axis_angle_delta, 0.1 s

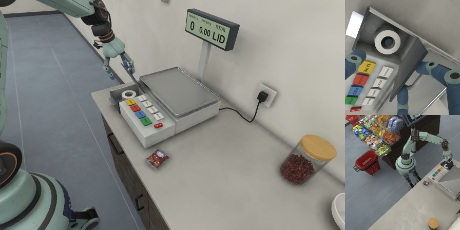R 454 307 214, 35 0 -94, 94 1 35, 69, tips 0 -67 147, 26 16 147, -26 16 146. Camera 185 -424 619, 46 59 -66, 82 -56 6

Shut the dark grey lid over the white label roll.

position: -3.2 0.0 -1.8; rotation: -0.19 0.98 0.00 0.3; gripper: 6.9; thumb: 0.0 -0.1 0.0; index: 0.0 0.0 0.0; middle: 0.0 0.0 0.0
